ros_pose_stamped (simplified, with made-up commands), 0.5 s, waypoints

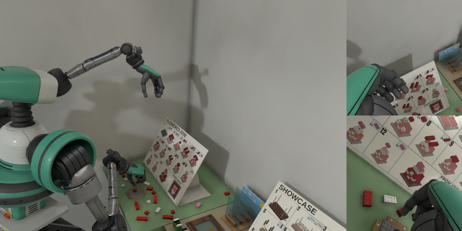R 458 -150 50, 13 -4 -99, 86 -49 14, 13, tips 15 27 124, 15 67 125, 7 43 74, -10 40 66, -21 39 60. L 510 -197 499, -27 -22 -94, -82 57 11, 45, tips 15 -17 124, 21 -77 125, 4 -77 125, -13 -77 122, -28 -80 109. Base. Camera -427 -862 878, 79 47 -38, 52 -85 3
right_pose: {position: {x: 0.4584, y: -0.1500, z: 0.0497}, orientation: {x: 0.861, y: 0.505, z: 0.046, w: 0.052}}
right_gripper: {position: 0.0131}
right_thumb: {thumb_x: 0.0151, thumb_y: 0.0271, thumb_z: 0.1240}
right_index: {index_x: 0.0152, index_y: 0.0668, index_z: 0.1254}
right_middle: {middle_x: 0.0067, middle_y: 0.0434, middle_z: 0.0737}
right_ring: {ring_x: -0.0097, ring_y: 0.0401, ring_z: 0.0660}
right_little: {little_x: -0.0210, little_y: 0.0387, little_z: 0.0596}
left_pose: {position: {x: 0.5101, y: -0.1972, z: 0.4992}, orientation: {x: 0.464, y: -0.867, z: 0.034, w: 0.176}}
left_gripper: {position: 0.0449}
left_thumb: {thumb_x: 0.0152, thumb_y: -0.0171, thumb_z: 0.1243}
left_index: {index_x: 0.0208, index_y: -0.0771, index_z: 0.1249}
left_middle: {middle_x: 0.0037, middle_y: -0.0768, middle_z: 0.1250}
left_ring: {ring_x: -0.0129, ring_y: -0.0774, ring_z: 0.1217}
left_little: {little_x: -0.0279, little_y: -0.0796, little_z: 0.1094}
base: {forward: 0.0000, left: 0.0000, turn_left: 0.000}

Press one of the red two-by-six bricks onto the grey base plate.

right_pose: {position: {x: 0.4518, y: -0.2137, z: 0.0572}, orientation: {x: 0.672, y: 0.739, z: 0.025, w: 0.026}}
right_gripper: {position: 0.0345}
right_thumb: {thumb_x: 0.0150, thumb_y: 0.0124, thumb_z: 0.1240}
right_index: {index_x: 0.0153, index_y: 0.0803, index_z: 0.1254}
right_middle: {middle_x: 0.0066, middle_y: 0.0435, middle_z: 0.0739}
right_ring: {ring_x: -0.0098, ring_y: 0.0402, ring_z: 0.0654}
right_little: {little_x: -0.0207, little_y: 0.0387, little_z: 0.0596}
left_pose: {position: {x: 0.5095, y: -0.1972, z: 0.4995}, orientation: {x: 0.464, y: -0.868, z: 0.034, w: 0.176}}
left_gripper: {position: 0.0451}
left_thumb: {thumb_x: 0.0151, thumb_y: -0.0172, thumb_z: 0.1243}
left_index: {index_x: 0.0208, index_y: -0.0776, index_z: 0.1248}
left_middle: {middle_x: 0.0037, middle_y: -0.0767, middle_z: 0.1249}
left_little: {little_x: -0.0280, little_y: -0.0793, little_z: 0.1093}
